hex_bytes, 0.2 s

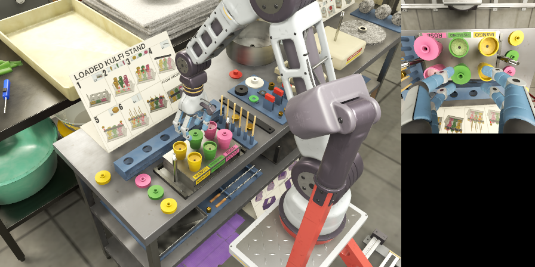R -20 832 867, -1 100 -5, -71 -4 -70, 50, tips 18 -33 147, 18 33 146, -18 33 146, -18 -33 146. Camera 992, 0 70 71, 100 0 0

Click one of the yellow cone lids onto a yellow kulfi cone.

8D29EB7E38157E7804995800800800800800800800800800800800800
